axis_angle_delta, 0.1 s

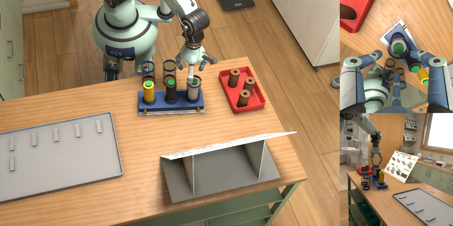R 361 358 181, 0 0 -100, 52 -85 0, 71, tips 0 -44 147, 38 21 147, -37 22 147. Base. Camera 1308 361 1276, -56 -5 -83, -10 99 1

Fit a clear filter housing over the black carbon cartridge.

position: -1.9 -1.9 -0.1; rotation: 0.00 0.00 1.00 25.5; gripper: 7.0; thumb: 0.0 0.0 0.0; index: 0.0 0.0 0.0; middle: 0.0 0.0 0.0
base: 0.0 0.0 0.0
